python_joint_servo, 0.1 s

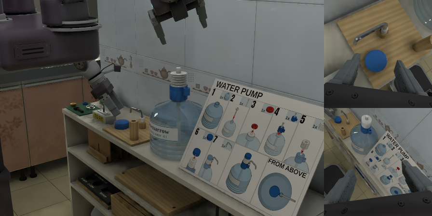R joints 58 -5 32 134 69 47 -5, 299 -280 453, 56 39 -73, 80 -48 36, 94. L joints 30 59 69 42 93 30 20, 428 271 83, 40 -35 -85, -64 -77 2, 71. Torso joints 929. Base. Camera -337 -1069 583, 56 77 -31, 81 -59 -1
right.servo_j([1.004, -0.088, 0.555, 2.340, 1.202, 0.819, -0.087])
right.gripper.move(0.094)
left.servo_j([0.524, 1.031, 1.200, 0.742, 1.630, 0.531, 0.350])
left.gripper.move(0.071)
torso.move(0.929)
base.move(0.000, 0.000, 0.000)

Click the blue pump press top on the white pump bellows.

left.servo_j([0.493, 1.159, 1.134, 0.668, 1.639, 0.525, 0.374])
